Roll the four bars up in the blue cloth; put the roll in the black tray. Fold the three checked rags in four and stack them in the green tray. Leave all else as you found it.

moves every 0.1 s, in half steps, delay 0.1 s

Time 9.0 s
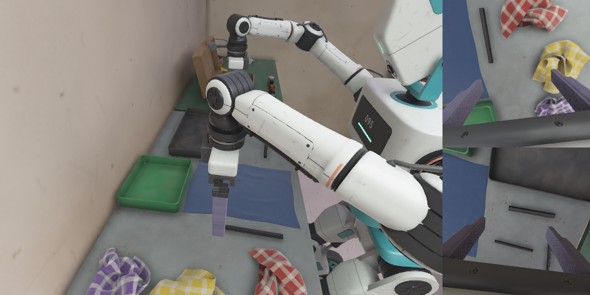C536 R512609465500600500503500600114e579553496 L502612340500600500488500401128e557557290

R501520508500476500495
R501522508500472500500
R503524510500472500495
R503524510500470500500
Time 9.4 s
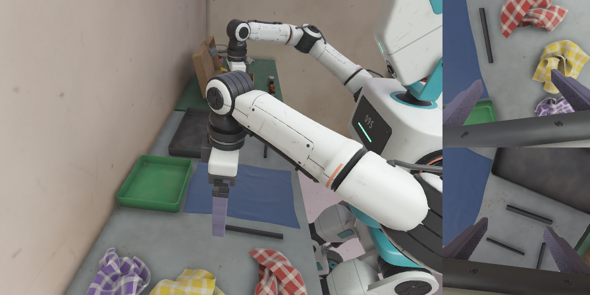C536 R512613467500600500486500599105e579556499 L502612340500600500488500401128e557557290

R503526510500468500496
R503528510500466500500e505510511
R503530512500466500495e505510511
R503528512500464500500e503514510
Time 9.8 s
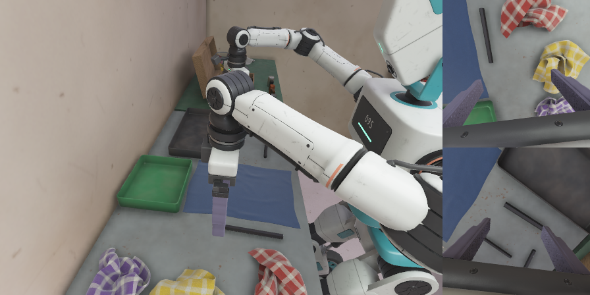C536 R513619469500600500462500593096e580559501 L502612340500600500488500401128e557557290

R501530512500464500496e503516510
R503530512500464500500
R503530512500462500495
R503530512500462500500
